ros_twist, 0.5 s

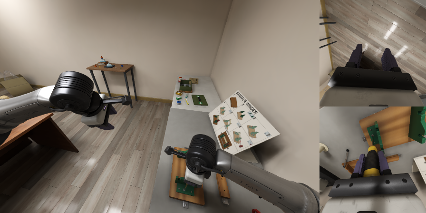R 439 17 194, 0 0 -100, 99 15 0, 30. L 404 352 369, 39 13 -91, -78 -48 -40, 52. Base. Head 29 37. Camera 236 42 653, 70 38 -60, 48 -88 0

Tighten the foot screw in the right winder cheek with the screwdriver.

right_twist: {linear: {x: 0.003, y: 0.001, z: 0.000}, angular: {x: 0.00, y: 0.00, z: 2.13}}
right_gripper: {position: 0.000}
left_twist: {linear: {x: 0.000, y: 0.000, z: 0.000}, angular: {x: 0.00, y: 0.00, z: 0.00}}
left_gripper: {position: 0.052}
cmd_vel: {linear: {x: 0.000, y: 0.000}, angular: {z: 0.000}}
head: {pan: 0.00, tilt: 0.00}
